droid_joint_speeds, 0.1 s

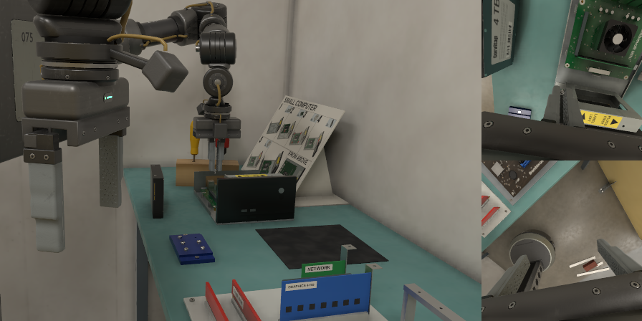R joints -24 132 16 115 -61 28 137, 424 -468 260, 0 0 -100, 0 -100 0, 110. L joints 112 49 -118 133 -72 3 105, 396 314 127, 0 -1 -100, 91 41 0, 7. Torso joints 731. Base. Camera 622 -879 411, -13 97 -21, 99 15 4

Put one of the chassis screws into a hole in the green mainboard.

[0.03, -0.01, 0.00, 0.03, -0.01, -0.01, 0.02, 0.00, -0.42, 0.15, -0.11, -0.19, 0.16, -0.43, -0.35, 1.00, 0.000, 0.000, 0.000, 0.00]
